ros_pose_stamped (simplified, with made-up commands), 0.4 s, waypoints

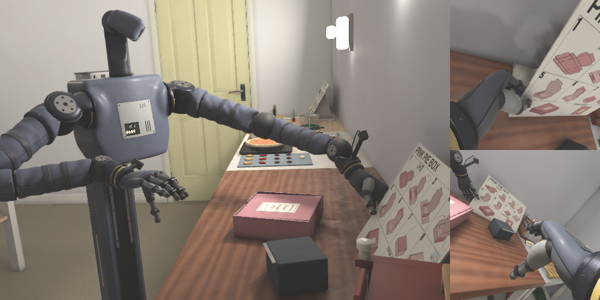R 474 -157 953, 62 16 -77, 74 19 64, 96, tips 15 -12 123, 21 106 124, 4 106 125, -12 107 122, -28 101 104. L 818 244 889, 42 -77 -49, -65 -63 42, 3, tips 15 -36 124, 21 -53 125, 4 -55 125, -12 -53 122, -28 -58 109. Base. Camera 1290 -738 1298, -71 68 -21, 70 71 -7
right_pose: {position: {x: 0.4744, y: -0.1570, z: 0.9528}, orientation: {x: 0.575, y: 0.743, z: 0.270, w: 0.209}}
right_gripper: {position: 0.0960}
right_thumb: {thumb_x: 0.0147, thumb_y: -0.0120, thumb_z: 0.1230}
right_index: {index_x: 0.0214, index_y: 0.1059, index_z: 0.1239}
right_middle: {middle_x: 0.0040, middle_y: 0.1060, middle_z: 0.1251}
right_ring: {ring_x: -0.0125, ring_y: 0.1070, ring_z: 0.1218}
right_little: {little_x: -0.0276, little_y: 0.1009, little_z: 0.1041}
left_pose: {position: {x: 0.8177, y: 0.2439, z: 0.8893}, orientation: {x: 0.828, y: -0.239, z: 0.359, w: 0.358}}
left_gripper: {position: 0.0033}
left_thumb: {thumb_x: 0.0150, thumb_y: -0.0358, thumb_z: 0.1243}
left_index: {index_x: 0.0208, index_y: -0.0528, index_z: 0.1252}
left_middle: {middle_x: 0.0041, middle_y: -0.0553, middle_z: 0.1254}
left_ring: {ring_x: -0.0123, ring_y: -0.0530, ring_z: 0.1216}
left_little: {little_x: -0.0277, little_y: -0.0580, little_z: 0.1091}
base: {forward: 0.0000, left: 0.0000, turn_left: 0.000}

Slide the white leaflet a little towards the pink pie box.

right_pose: {position: {x: 0.4744, y: -0.1572, z: 0.9527}, orientation: {x: 0.575, y: 0.743, z: 0.270, w: 0.209}}
right_thumb: {thumb_x: 0.0148, thumb_y: -0.0123, thumb_z: 0.1230}
right_index: {index_x: 0.0213, index_y: 0.1058, index_z: 0.1238}
right_middle: {middle_x: 0.0040, middle_y: 0.1064, middle_z: 0.1250}
right_ring: {ring_x: -0.0124, ring_y: 0.1069, ring_z: 0.1218}
right_little: {little_x: -0.0283, little_y: 0.1038, little_z: 0.1027}
left_pose: {position: {x: 0.7979, y: 0.2447, z: 0.8891}, orientation: {x: 0.830, y: -0.233, z: 0.362, w: 0.355}}
left_gripper: {position: 0.0000}
left_thumb: {thumb_x: 0.0161, thumb_y: -0.0463, thumb_z: 0.1207}
left_index: {index_x: 0.0209, index_y: -0.0477, index_z: 0.1228}
left_middle: {middle_x: 0.0040, middle_y: -0.0523, middle_z: 0.1239}
left_ring: {ring_x: -0.0123, ring_y: -0.0512, ring_z: 0.1212}
left_little: {little_x: -0.0277, little_y: -0.0512, little_z: 0.1091}
